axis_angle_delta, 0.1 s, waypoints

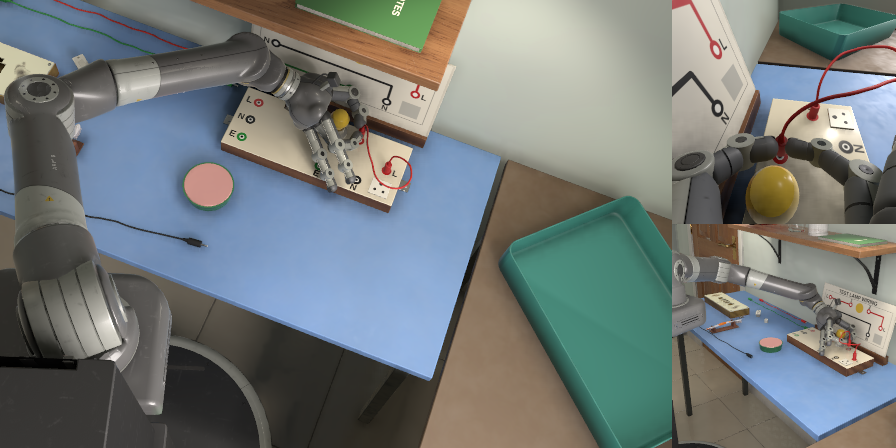R 568 -433 71, -22 -85 -49, -97 25 0, 6, tips 0 -18 157, 30 125 157, 0 11 160, -30 126 156. Base. Camera -256 -244 1410, 42 -9 -90, 1 -99 11

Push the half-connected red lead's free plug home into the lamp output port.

position: 0.0 0.0 -0.5; rotation: 0.96 -0.12 0.25 0.4; gripper: 0.0; thumb: 0.0 1.3 -0.8; index: 0.0 0.0 0.0; middle: 0.0 -2.2 -1.5; ring: 0.0 -0.1 0.1
base: 0.1 0.0 0.0
